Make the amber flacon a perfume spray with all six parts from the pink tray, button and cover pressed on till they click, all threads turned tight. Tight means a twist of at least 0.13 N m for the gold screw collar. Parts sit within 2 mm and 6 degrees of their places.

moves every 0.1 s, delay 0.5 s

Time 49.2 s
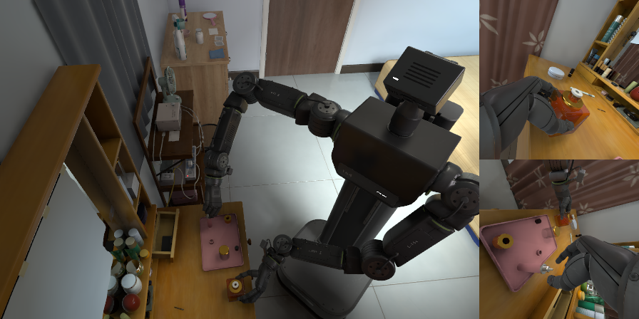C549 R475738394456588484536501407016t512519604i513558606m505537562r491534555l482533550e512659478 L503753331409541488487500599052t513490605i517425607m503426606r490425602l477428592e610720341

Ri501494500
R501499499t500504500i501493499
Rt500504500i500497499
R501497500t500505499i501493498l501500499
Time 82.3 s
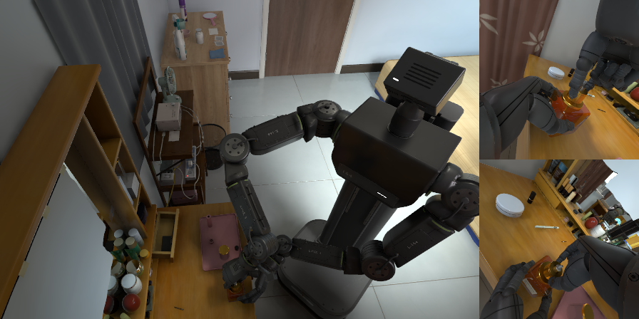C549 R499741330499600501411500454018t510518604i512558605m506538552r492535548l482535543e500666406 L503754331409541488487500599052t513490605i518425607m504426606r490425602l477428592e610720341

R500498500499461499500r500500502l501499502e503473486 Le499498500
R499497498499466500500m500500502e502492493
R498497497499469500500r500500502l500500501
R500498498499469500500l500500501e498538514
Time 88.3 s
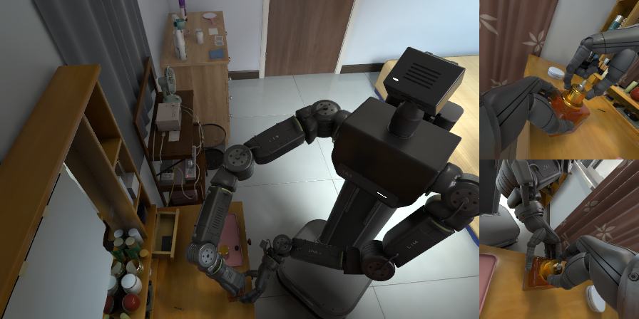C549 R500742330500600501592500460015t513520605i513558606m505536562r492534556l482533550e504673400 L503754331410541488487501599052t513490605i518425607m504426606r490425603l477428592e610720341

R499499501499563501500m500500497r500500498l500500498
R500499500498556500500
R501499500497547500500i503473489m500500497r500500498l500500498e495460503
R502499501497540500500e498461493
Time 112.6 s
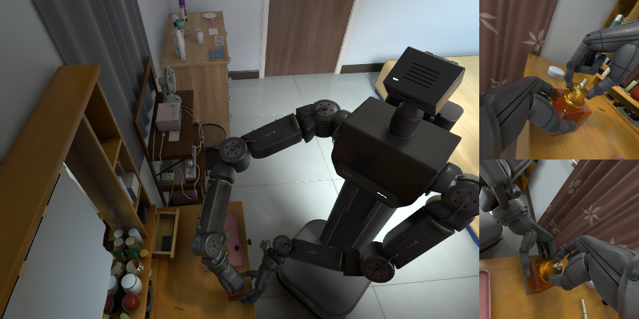C549 R500742330499600501576501434012t511522604i517556605m505537553r492536547l482535543e501675409 L503754331409541488487500599053t517491605i516425607m504427606r490426602l477428592e609719339

R502499500500508500500
hold
Rt514528489
hold
hold
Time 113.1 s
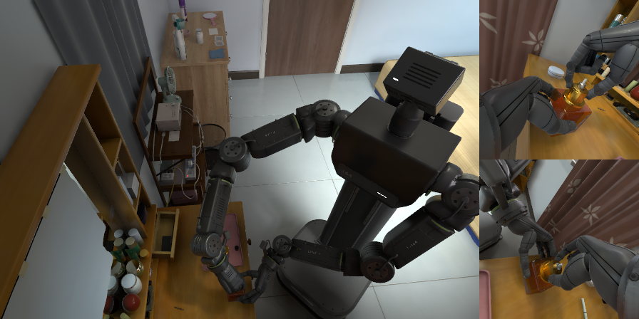C549 R500742330499600501575501434012t511522604i517556605m505537553r492536547l482535543e501675410 L503754331409541488487500599054t516491605i516424607m505427606r489426602l477428592e609719339

R502501502500501500500
hold
hold
hold
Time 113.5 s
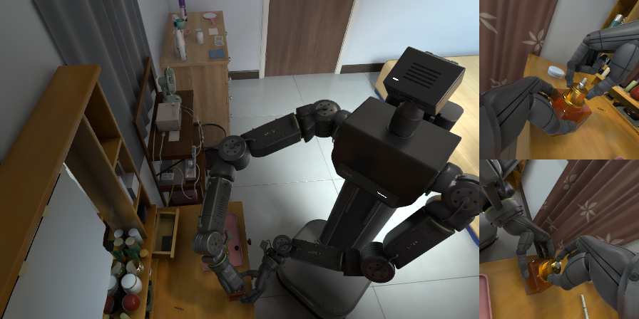C549 R500742329499600501571501429012t514522604i517556605m505537553r492536547l482535543e501674411 L503754331409541488487500599054t516492604i516424607m505427606r490426602l477428592e609719339

R502501501500502500500t506514496i499485495
Rt500499500i500499500
Ri500501500 Lt496473495i501508500m500511498
R502500501500500500500t502499500i501502500
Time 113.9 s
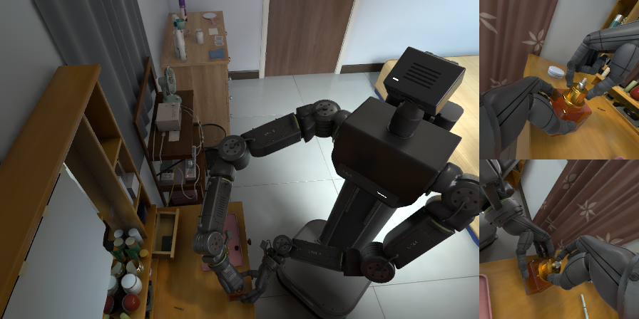C549 R500742330499600501570501429012t514522604i517556605m505537553r492536547l482535543e500674411 L503754331409540488488500599054t516492604i516424607m505427606r490426602l477428592e609719339

Rt503499500i501502500
R502497501t502499500i501502500
R501488500t501493499i499507500m500499503r500498502l500499503
R501477502500500501500t500493500i497506500m500500505r500497503
R502468513499504503500t499496500m500500505r500499505l500498505
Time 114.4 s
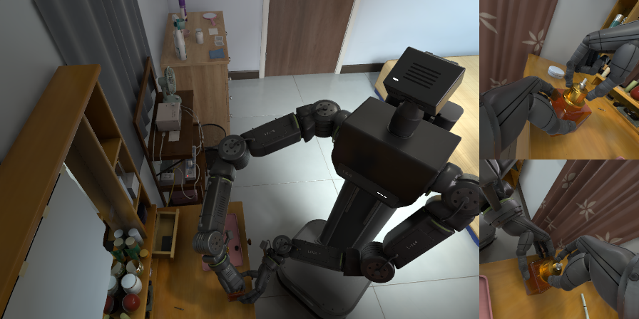C549 R500742330499600501569501428016t511519604i516557605m505537553r492536547l482535543e500674412 L503754331409541488487500599053t516492605i516425607m505427605r489426602l477428592e609719339

R502466527498509506500t499504500i497498500m500500507r500500507l501499505e487471540
R503475541497514509500t499506500i498496500l501499504e488471556
R504487550495516510500t500506500i499495500r500500503
R505498554495517510500
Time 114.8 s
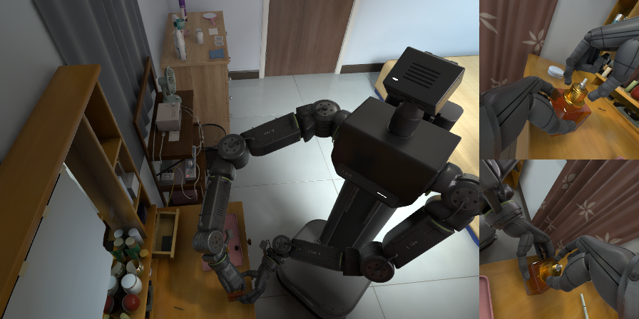C549 R500739330499600501570501428024t514514604i516564605m505537556r492534549l482534545e500673413 L503755331409541488487500599053t516491605i516425607m505426605r489426602l477428592e609719340

R505504554494518510500t501512498i501488498m500500498r500500498l500500499
R506510550494518511500t500502500i500497500m499500500r500499500l500501500
R506517545494518511500t499499500i499502500m500500501r500500501
R506525539494518511500t499495501m500500501r500500501l500500501
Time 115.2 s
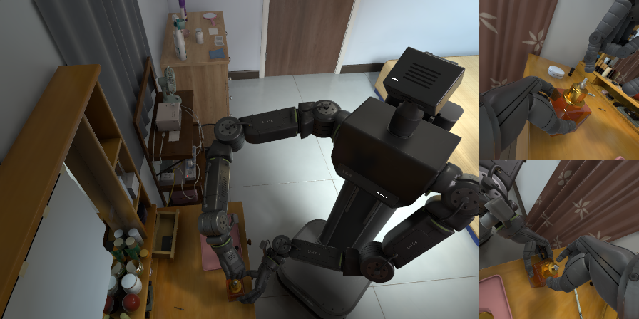C549 R500731339491600499561505421020t513517604i513562605m505536562r492534555l482533550e496666424 L503755331409541488487500599053t516491605i516425607m505426605r489426602l477428592e609719340

R504532533495518511500
R504539524495517511500i500501500
R503543517495516510500
R503540510495513508500
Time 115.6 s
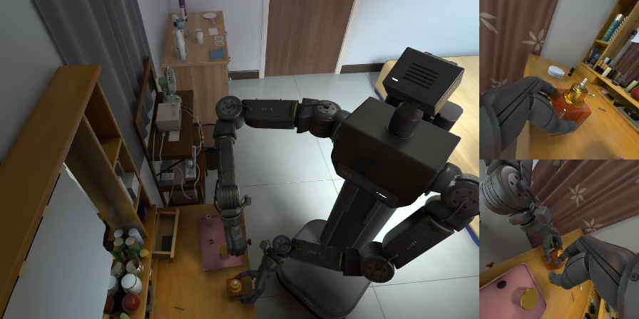C549 R500733357478597495543506410010t513524604i513555605m505536561r492533555l482533549e497662446 L503754331409541488487500599053t516491605i516425607m505426605r489426602l477428592e609719339

R502533505496510507500
R501521502497506505500
hold
R501503500
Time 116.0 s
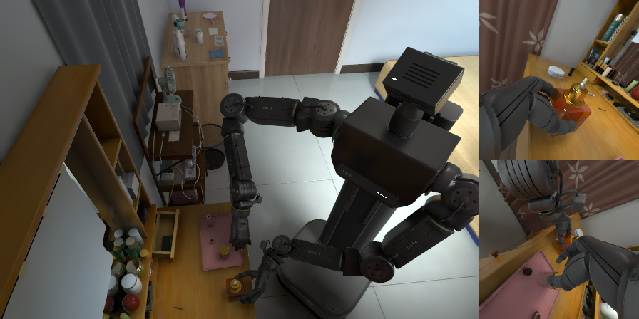C549 R501744367465594496523504403016t512520605i513559605m505537562r492534555l482533550e501667457 L503754331409541488487500599053t516491605i516425607m505426605r489426602l477428592e609719339

R501500500500501500500
hold
hold
hold
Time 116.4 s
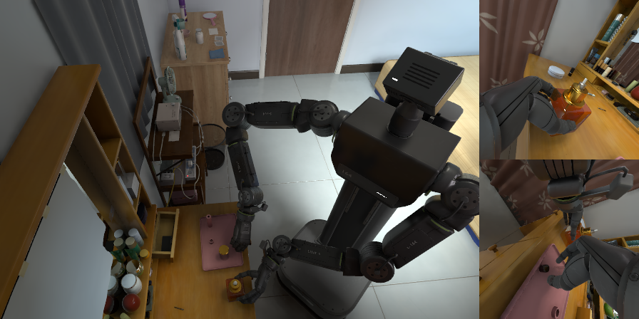C549 R501754369458591496512501401016t512519605i513559605m505537562r492534555l482533550e503676457 L503754331409541488487500599053t516491605i516425607m505426605r489426602l477428592e609719339

hold
hold
R501506499
R501512498
R501515498
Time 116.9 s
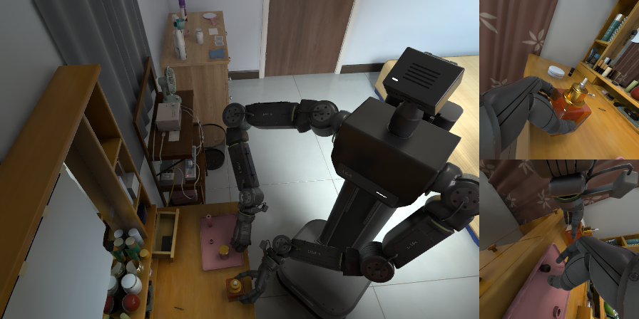C549 R501755369458591496511501401016t512519605i513559605m505537562r492534555l482533550e503676457 L503754331409541488487500599053t516491605i516425607m505426605r489426602l477428592e609719339

R502514499t500503500i500497500
R501509500t500506500i500495500
R501504500499501500500
R501501500500501500500t500505500i500495500
R501500500500500501500t500504500i500495500
Rt500504500i500495500
